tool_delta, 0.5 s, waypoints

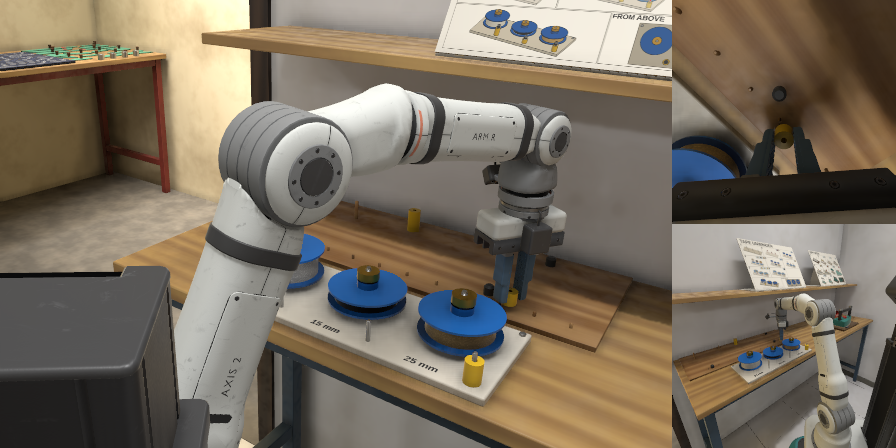R 256 409 762, 0 100 1, 94 -1 35, 20. Base. Camera 438, 1 38 92, 100 -3 0

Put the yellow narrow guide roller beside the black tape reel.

R519374450495503551489 B500500500
